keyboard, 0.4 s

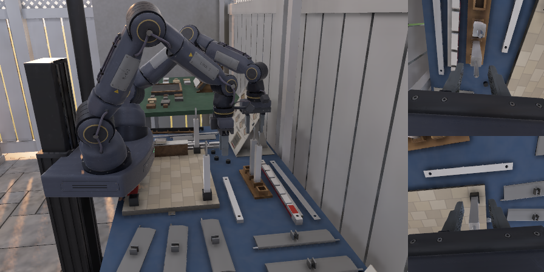R 58 434 1016, 0 100 0, 11 0 -99, 42. L 186 426 1185, 0 100 0, -99 0 -15, 42. Base. Camera 1428, -1 35 94, 100 2 0

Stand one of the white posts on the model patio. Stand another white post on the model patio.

L> f41 s1
